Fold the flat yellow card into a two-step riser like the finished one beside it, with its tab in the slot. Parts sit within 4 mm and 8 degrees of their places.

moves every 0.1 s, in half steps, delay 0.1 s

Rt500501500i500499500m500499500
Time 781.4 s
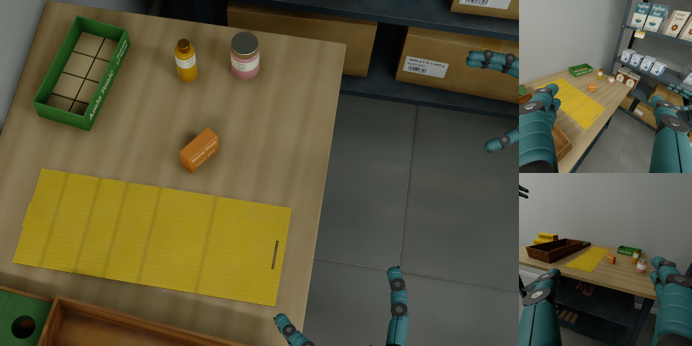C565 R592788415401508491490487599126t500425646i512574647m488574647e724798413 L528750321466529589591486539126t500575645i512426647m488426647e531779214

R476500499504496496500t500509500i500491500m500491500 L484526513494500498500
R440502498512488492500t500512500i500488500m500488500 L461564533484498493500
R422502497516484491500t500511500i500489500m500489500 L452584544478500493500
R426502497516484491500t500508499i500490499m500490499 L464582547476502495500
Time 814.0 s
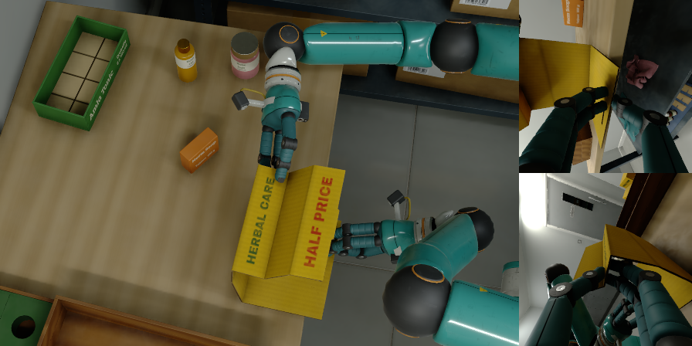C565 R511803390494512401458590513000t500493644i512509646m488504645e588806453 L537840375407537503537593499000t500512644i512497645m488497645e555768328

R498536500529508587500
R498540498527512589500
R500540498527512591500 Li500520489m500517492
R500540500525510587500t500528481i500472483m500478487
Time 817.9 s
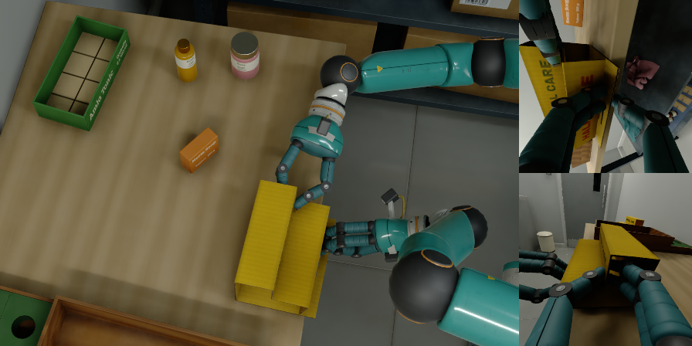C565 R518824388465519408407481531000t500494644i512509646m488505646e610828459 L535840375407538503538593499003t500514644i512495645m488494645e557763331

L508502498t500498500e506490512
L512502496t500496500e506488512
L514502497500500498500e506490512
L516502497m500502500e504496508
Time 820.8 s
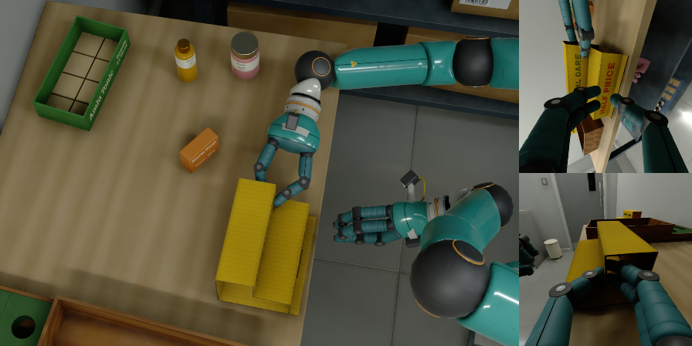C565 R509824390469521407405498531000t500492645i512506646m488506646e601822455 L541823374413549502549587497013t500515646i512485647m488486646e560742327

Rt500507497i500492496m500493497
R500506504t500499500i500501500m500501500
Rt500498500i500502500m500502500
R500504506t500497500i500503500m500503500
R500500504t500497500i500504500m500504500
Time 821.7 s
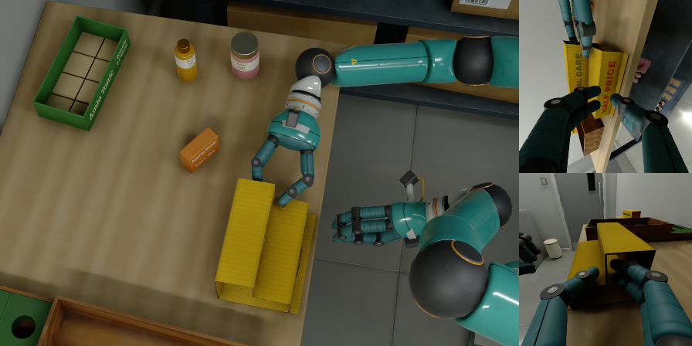C565 R510824391469521407405498531021t500480645i512517646m488518647e601822456 L541823373413549502549587497013t500515646i512485647m488486646e560742327

R510492544
R518478553
R524464555
R532452549
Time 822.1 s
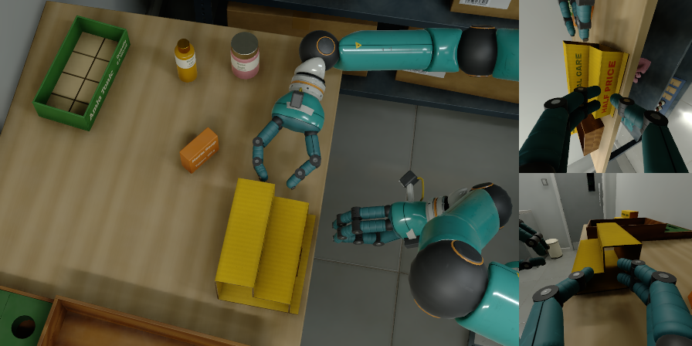C565 R512821400469521407405498532033t500475645i512525647m488525647e604820461 L541823373413549502549587497013t500515646i512485647m488486646e560742327

R535444541
R535440537
R533446533
R519466521
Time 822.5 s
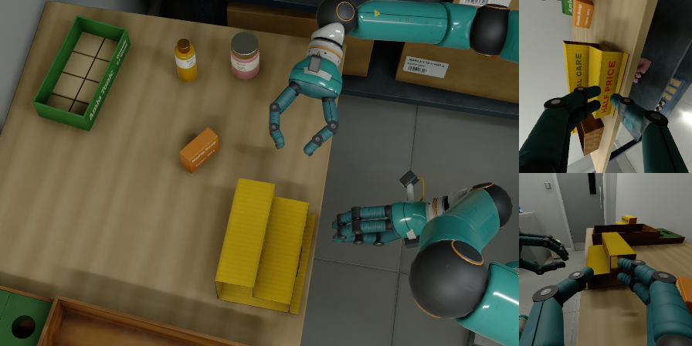C565 R519810410468521408405498532033t500474645i512525647m488525647e609817470 L541823373413549502549587497013t500515646i512485647m488486646e560742327

R506488506
hold
hold
R500500500
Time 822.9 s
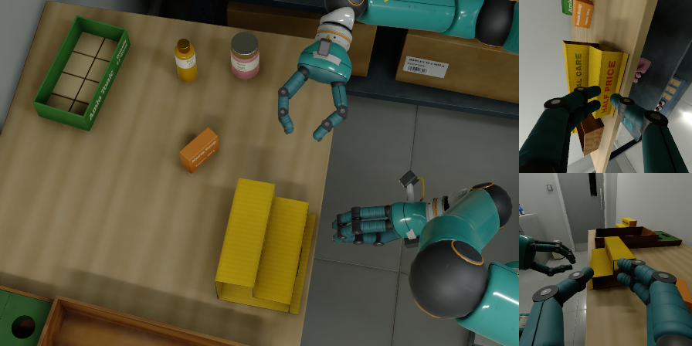C565 R522805413469521407405498532033t500474645i512525647m488525647e611816473 L541823373413549502549587497013t500515646i512485647m488486646e560742327

hold
hold
hold
hold
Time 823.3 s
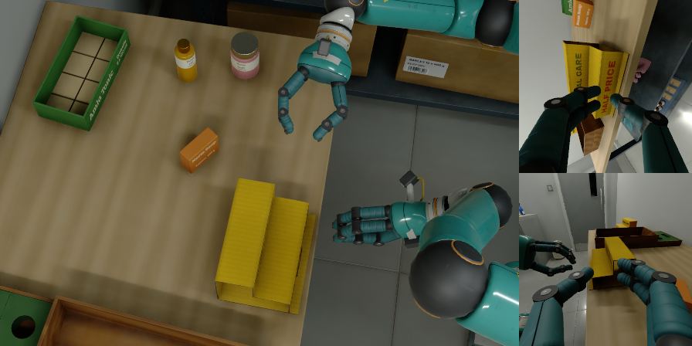C565 R522805413469521407405498532033t500474645i512525647m488525647e611816473 L541823373413549502549587497013t500515646i512485647m488486646e560742327

hold
hold
hold
hold
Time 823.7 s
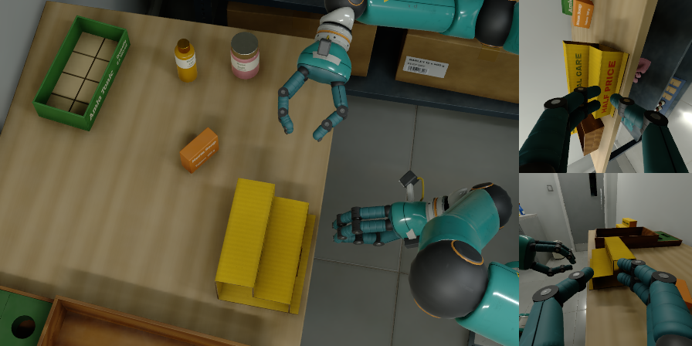C565 R522805413469521407405498532033t500474645i512525647m488525647e611816473 L541823373413549502549587497013t500515646i512485647m488486646e560742327

done
